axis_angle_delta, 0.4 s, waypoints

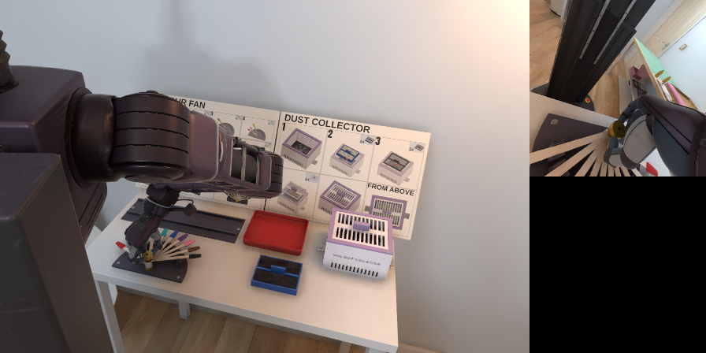R 328 -58 38, 0 0 -100, -73 69 0, 12, tips 14 21 91, 14 56 92, 5 37 62, -8 33 55, -18 33 50. Base. Camera -359 -264 722, 83 -8 -55, -7 -100 5

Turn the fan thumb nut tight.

position: 0.1 -0.1 0.0; rotation: -0.01 -0.01 -1.00 44.3; gripper: 0.0; thumb: 0.1 0.9 -0.3; index: 0.1 -0.9 -0.4; middle: 0.0 0.0 -0.5; ring: 0.0 0.0 -0.4; little: 0.2 0.0 -0.3
base: 0.0 0.0 0.0
